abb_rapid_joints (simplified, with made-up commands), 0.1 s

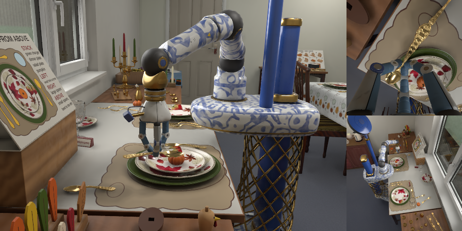R joints -81 62 -42 65 -139 -66 -62, 358 515 133, -1 0 -100, 19 -98 0, 3, tips 0 -14 147, 6 4 146, -5 4 147. Torso joints 556. Base. Camera 311 1355 457, 0 -97 -25, -100 0 2
MoveAbsJ [-80.6,62.1,-42.1,65.4,-139.4,-66.5,-62.4], v10, fine, tool0;
g_MoveTo 2.6;
Set_thumb [0.0,-13.8,146.9];
Set_index [6.4,4.0,146.3];
Set_middle [-5.4,3.8,146.8];
Set_torso [555.8];
Set_base [0.0,0.0,0.0];

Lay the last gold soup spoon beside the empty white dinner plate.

MoveAbsJ [-80.6,62.0,-42.0,65.5,-139.3,-66.4,-62.5], v300, fine, tool0;
g_MoveTo 0.0;
Set_thumb [0.0,-5.2,142.2];
Set_index [-2.1,-1.6,140.2];
Set_middle [4.3,-3.1,140.7];
Set_base [8.7,-48.3,0.1];
